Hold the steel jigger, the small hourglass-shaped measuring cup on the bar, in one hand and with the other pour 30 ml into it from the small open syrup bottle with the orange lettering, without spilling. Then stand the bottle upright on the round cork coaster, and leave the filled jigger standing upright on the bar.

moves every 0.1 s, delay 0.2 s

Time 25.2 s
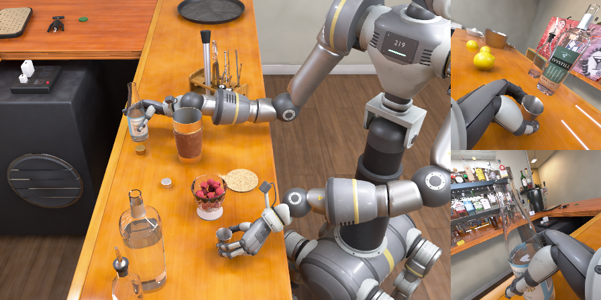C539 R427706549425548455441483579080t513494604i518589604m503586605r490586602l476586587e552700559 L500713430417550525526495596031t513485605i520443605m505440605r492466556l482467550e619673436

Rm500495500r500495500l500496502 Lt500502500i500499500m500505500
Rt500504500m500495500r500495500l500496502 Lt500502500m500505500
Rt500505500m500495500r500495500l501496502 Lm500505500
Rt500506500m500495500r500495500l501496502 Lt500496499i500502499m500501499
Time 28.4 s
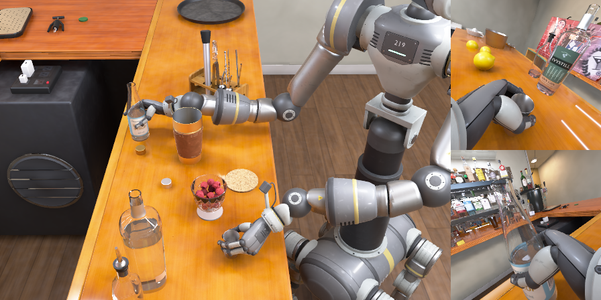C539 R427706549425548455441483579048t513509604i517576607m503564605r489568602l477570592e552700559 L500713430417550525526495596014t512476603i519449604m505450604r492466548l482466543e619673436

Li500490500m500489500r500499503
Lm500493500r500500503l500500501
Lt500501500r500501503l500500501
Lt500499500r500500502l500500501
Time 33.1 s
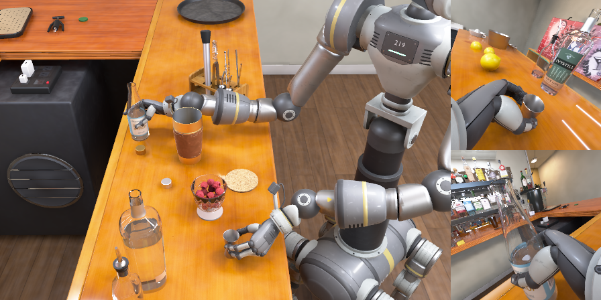C539 R427705549425548455441483579049t512509604i517578607m503565606r489568602l477570592e552700559 L506713430417550525526495596025t512480604i520442605m505442605r492466552l483467547e624674433

R500491499e498499505 L500498500
R500483499500500500500 L500496500
R500474500t505540488m501484496r499497501 L501495499t502487497r500499498l500499499
R502466497 L501494499
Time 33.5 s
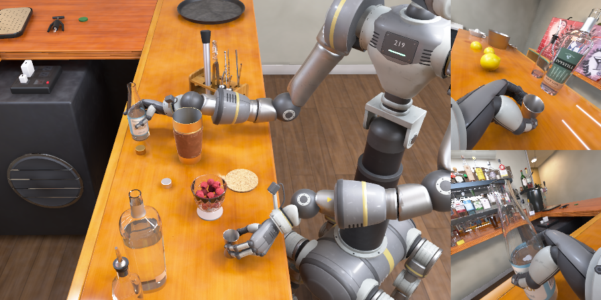C539 R427705549425549455441484579049t511509604i517578607m503565606r489568602l477570592e551700560 L505712430417550525526495596025t512480604i520442605m505442605r492466550l482467545e624674433

R503461494 L500492500
R505457490 L500490501
R507455487t506540488i500491501r500499500e490494494 L500488501e499492494
R509454481e490493490 L499487500500501500500
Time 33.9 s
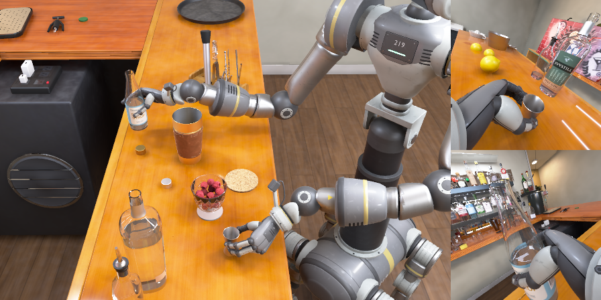C539 R428692548425548454441484579049t511510604i517578607m503565606r488568603l477570592e549699560 L505710429417550525526495596025t513480604i520442605m505442605r492466548l482466544e624672432

R511456476e490492485 L499487500500502500500
R513461470502498501500 L499487500500502500500
R515466467505496502500 L498487500500502500500
R516471465508494504500 L498488501500503500500
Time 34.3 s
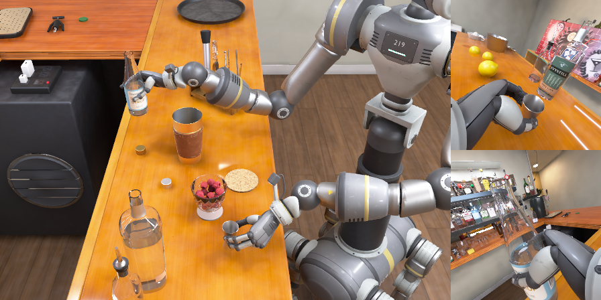C539 R431673540425548454441484579048t512510604i517577607m503565606r488569603l477570592e545696556 L505704430417550526528495596025t513480604i520442605m505443605r492465548l482466544e624669430

R517475462511492506500 L498488501500503500500
R518480460513491506500e500500498 L498489501500502500500
R519483458513490507500t506540488r500498499e499500499 L498489501500502500500
R519487458513490507500e501500498 L497489501500503500500
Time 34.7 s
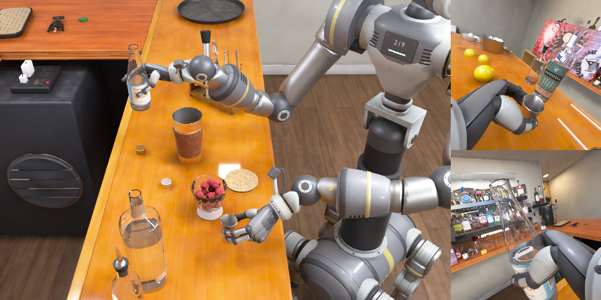C539 R438660524426549454436471571048t512510604i517577607m503565606r488569603l477570592e544695550 L504699430419550529531495595025t513480604i520442605m505443605r492465548l482466544e624665428

R520492456512490506500e502500496 L497489501500503500500
R520495455512490507500e502500495 L497490501500502500500
R520499455513490507500e502501495 L498491501500502500500
R520502456513490507500e502501495 L497491502500503500500
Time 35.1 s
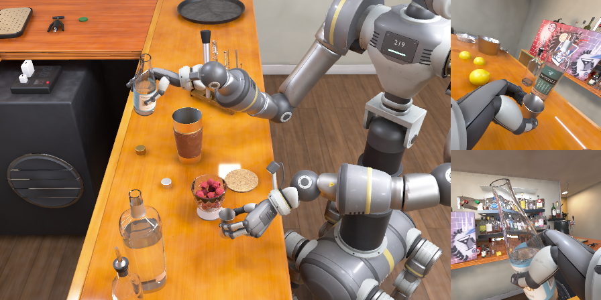C539 R446655505428551453431452554048t513510604i517577607m503565606r488568602l477570592e545695549 L503694431420550532535495594025t513480604i520442605m505443605r492465548l482466544e623662426

R520505457513490506500e502500495 L497491501500503500500
R519508457512490506500e502500495 L498492501500502500500
R518511459512490507500e501500496 L498492501500502500500
R518513461513490507500e501500497 L498493501500503500500
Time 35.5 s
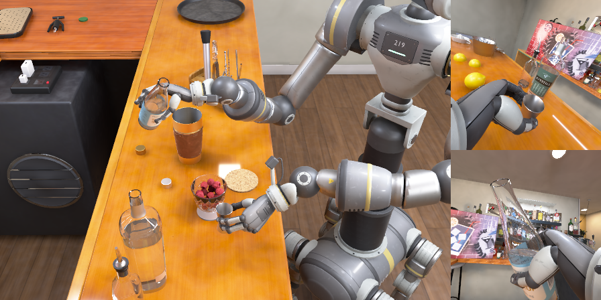C539 R455656486430553452430436532048t513510604i517577607m503564606r488568602l477570592e546695546 L501691431421550535538495592025t513480604i520442605m505443605r492465548l482466544e622659425

R517515463513490507500e500499498 L498494501
R516518466513490506500e499499499 L498495500500502500500
R514521469513491506500e498499501 L498495501500503500500
R512523473512490507500t503540488r501498500 L498495501
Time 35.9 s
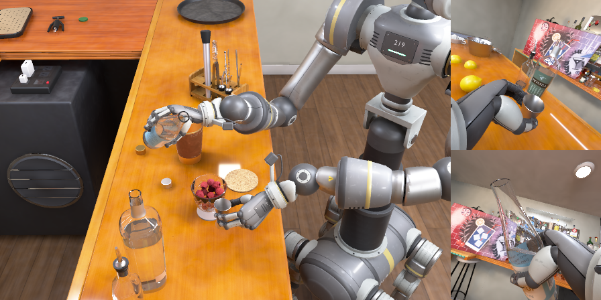C539 R463662468431555452435425509048t514509604i517577607m504564606r488568602l477570592e546695545 L500688432422550538541495591025t513480604i520442605m505443605r492465548l482466544e621656424

R511524477512490507500 L499496500500502500500
R509524482512491506500 L499497500500503500500
R507522486511492505500 L499497500
R505520491509493505500 L500498500500502500500
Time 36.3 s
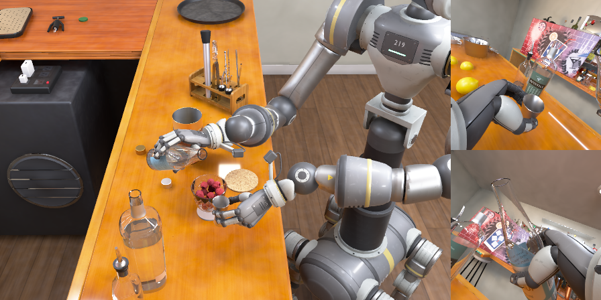C539 R468673455432557453443419485048t514509604i517577607m504564606r489568602l477570592e546695545 L499686432424550541544495589025t513480604i520442605m505443605r492465548l482466544e621654424

R503517495508494504500
R502513498507495503500
R501509500505496502500 L500500501500501500500
R501506500t502540488r500499500
